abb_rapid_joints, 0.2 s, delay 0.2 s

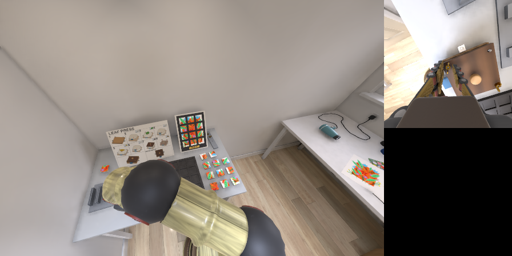R joints -67 18 40 88 0 35 -13, 249 512 69, 0 0 -100, 99 -17 0, 25. Torso joints 253. Base. Camera 54 194 924, 68 -5 -73, -6 -100 1
MoveAbsJ [-66.9,17.6,39.7,87.6,-0.2,34.6,-13.2], vmax, fine, tool0;
g_MoveTo 25.0;
Set_torso [253.3];
Set_base [0.0,0.0,0.0];

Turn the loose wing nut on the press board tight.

MoveAbsJ [-66.9,17.8,39.8,87.6,-0.1,34.3,-12.6], vmax, fine, tool0;
